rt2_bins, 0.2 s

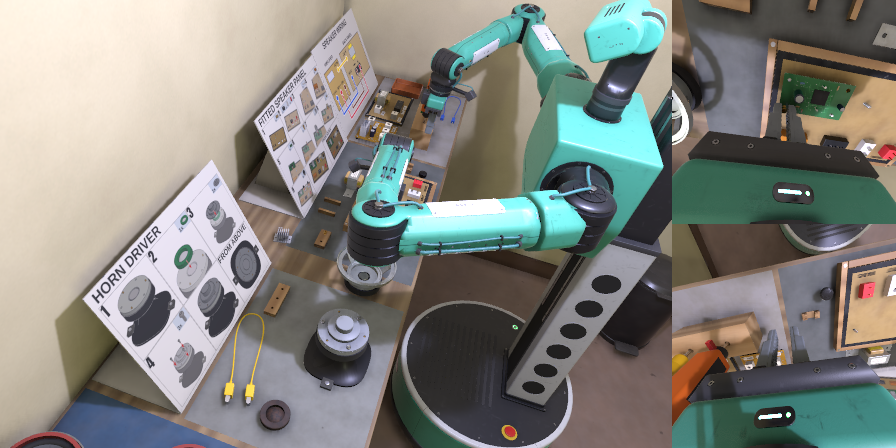R 405 -311 129, 0 0 -100, 2 100 0, 19. L 459 76 58, 0 2 -100, -2 -100 -2, 8. Base. Camera 371 1124 950, 14 -73 -67, -95 -29 12

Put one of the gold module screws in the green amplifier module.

0 128 128 128 128 128 128 211 128 128 123 129 128 128 255 128 128 128
